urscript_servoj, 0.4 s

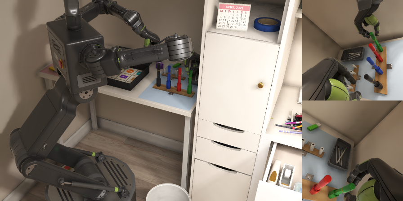R joints 109 37 -121 99 -108 42 -127, 558 -133 141, -1 0 -100, 94 35 -1, 21, tips 15 29 124, 24 65 125, 6 65 125, -10 40 64, -21 40 57. L joints 94 37 -89 123 61 -77 70, 438 51 193, 0 -1 -100, -94 34 0, 8, tips 15 -30 125, 15 -64 126, 6 -43 74, -10 -40 66, -22 -40 59. Torso joints 352. Base. Camera -402 -1419 1006, 41 73 -55, 87 -49 0
servoj([1.9089, 0.6524, -2.1143, 1.7325, -1.8806, 0.7339, -2.2133]) # right
rq_move(199) # right
set_thumb([0.015, 0.029, 0.124]) # right
set_index([0.024, 0.065, 0.125]) # right
set_middle([0.006, 0.065, 0.125]) # right
set_ring([-0.010, 0.040, 0.064]) # right
set_little([-0.021, 0.040, 0.057]) # right
servoj([1.6475, 0.6438, -1.5494, 2.1505, 1.0596, -1.3412, 1.2283]) # left
rq_move(233) # left
set_thumb([0.015, -0.030, 0.125]) # left
set_index([0.015, -0.064, 0.126]) # left
set_middle([0.006, -0.043, 0.074]) # left
set_ring([-0.010, -0.040, 0.066]) # left
set_little([-0.022, -0.040, 0.059]) # left
set_torso([0.352])
set_base([0.000, 0.000, 0.0000])

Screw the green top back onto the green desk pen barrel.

servoj([1.8946, 0.6746, -2.1024, 1.6896, -1.7281, 0.6588, -2.5045]) # right
set_thumb([0.015, 0.028, 0.124]) # right
set_middle([0.006, 0.064, 0.125]) # right
set_ring([-0.010, 0.040, 0.066]) # right
set_little([-0.021, 0.040, 0.059]) # right
servoj([1.6479, 0.6432, -1.5492, 2.1510, 1.0597, -1.3424, 1.2288]) # left
rq_move(234) # left
set_index([0.015, -0.063, 0.126]) # left
set_ring([-0.010, -0.041, 0.066]) # left
set_little([-0.021, -0.040, 0.059]) # left
set_base([0.000, 0.000, 0.0002])
